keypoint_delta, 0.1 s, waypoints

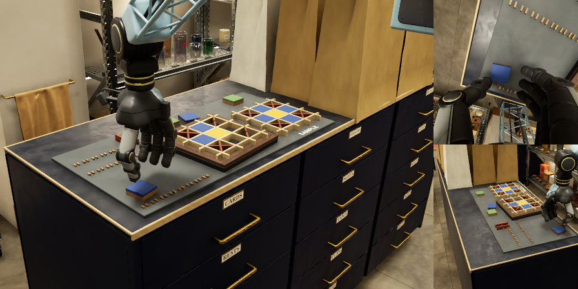R -145 495 952, 1 100 3, 41 -3 91, 56, tips 0 -41 175, 30 39 179, 0 38 178, -30 39 178. Base. Camera 574, 1 42 91, 100 -2 0

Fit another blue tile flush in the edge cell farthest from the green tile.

R494518487489501501513500498t500501500i500500500m500500500r500500499
